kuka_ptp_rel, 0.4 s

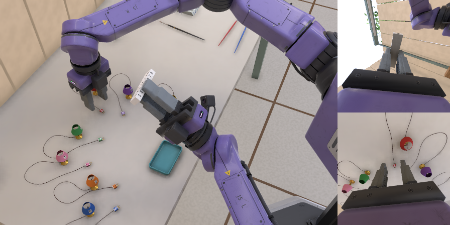R joints -57 127 -134 70 84 97 36, 575 -447 41, 0 0 -100, -85 -53 0, 36. L joints 78 -7 86 85 -78 73 -1, 484 -262 240, 59 -54 60, 56 -27 -79, 19. Torso joints 591. Camera 590 196 774, -20 -58 -79, -94 33 -1

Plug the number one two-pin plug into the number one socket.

R: PTP_REL {A1 -0.04, A2 -0.02, A3 0.01, A4 0.00, A5 0.01, A6 -0.05, A7 0.01}
L: PTP_REL {A1 -5.25, A2 0.77, A3 3.39, A4 4.02, A5 7.27, A6 -2.02, A7 15.83}
L: GRIP(0.0)
